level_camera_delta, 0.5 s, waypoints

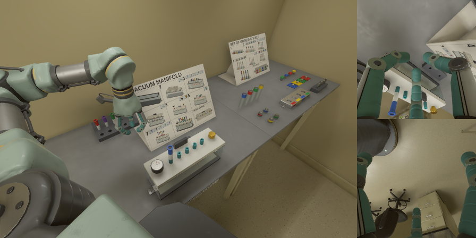R 530 170 -79, 0 100 0, 89 0 -45, 142, tips 0 -84 145, 73 42 146, -72 42 146. L -168 418 408, -2 100 1, -32 -1 95, 26, tips 0 21 147, 18 -10 147, -18 -10 146. Base. Head 35 42. Camera 611, 0 68 74, 100 0 0

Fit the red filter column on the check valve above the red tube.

R500500500500500500500t500500500i500500500m500499500 L336558608499539498501i500500500m500500500 B500500500 E500500
